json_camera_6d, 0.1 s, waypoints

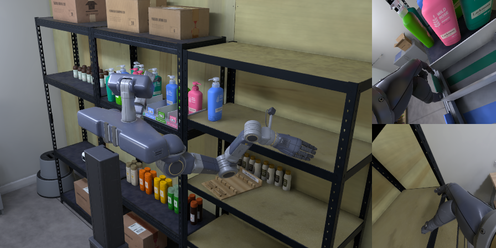R 474 89 1546, 62 22 75, 71 26 -66, 96, tips 15 -12 123, 21 106 124, 4 106 126, -12 106 122, -28 105 102. L -289 -120 2400, 1 93 37, 70 26 -67, 39, tips 14 -10 125, 15 -83 125, 6 -45 62, -10 -43 56, -22 -41 51. Base. Camera 1139, 0 -93 -37
{"right": {"position": [0.474, 0.089, 1.546], "rotation": [0.339, -0.941, -0.006, 0.708, 0.259, -0.657], "gripper": 0.096, "thumb": [0.015, -0.012, 0.123], "index": [0.021, 0.106, 0.124], "middle": [0.004, 0.106, 0.126], "ring": [-0.012, 0.106, 0.122], "little": [-0.028, 0.105, 0.102]}, "left": {"position": [-0.289, -0.120, 2.400], "rotation": [0.718, -0.267, 0.643, 0.696, 0.261, -0.669], "gripper": 0.039, "thumb": [0.014, -0.010, 0.125], "index": [0.015, -0.083, 0.125], "middle": [0.006, -0.045, 0.062], "ring": [-0.010, -0.043, 0.056], "little": [-0.022, -0.041, 0.051]}, "base": [0.000, 0.000, 0.000]}

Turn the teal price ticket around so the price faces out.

{"right": {"position": [0.474, 0.090, 1.546], "rotation": [0.334, -0.942, -0.009, 0.712, 0.259, -0.653], "gripper": 0.096, "thumb": [0.015, -0.012, 0.123], "index": [0.021, 0.106, 0.124], "middle": [0.004, 0.106, 0.126], "ring": [-0.013, 0.107, 0.122], "little": [-0.028, 0.105, 0.101]}, "left": {"position": [-0.289, -0.120, 2.400], "rotation": [0.723, -0.263, 0.639, 0.691, 0.259, -0.675], "gripper": 0.043, "thumb": [0.014, -0.006, 0.125], "index": [0.015, -0.085, 0.125], "middle": [0.006, -0.044, 0.067], "ring": [-0.010, -0.041, 0.060], "little": [-0.022, -0.040, 0.052]}, "base": [0.000, -0.001, 0.000]}
